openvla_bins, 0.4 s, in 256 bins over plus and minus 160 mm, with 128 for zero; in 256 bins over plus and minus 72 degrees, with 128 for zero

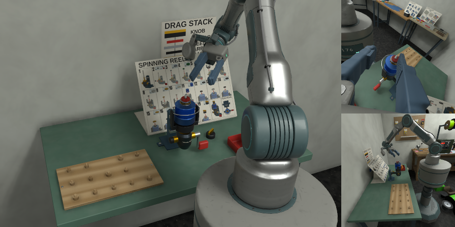R 81 -127 1210, -50 76 -41, -84 -31 45, 52. Base. Camera 836, 2 -85 -52

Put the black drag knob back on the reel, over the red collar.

151 119 139 156 68 87 148 128 128 128
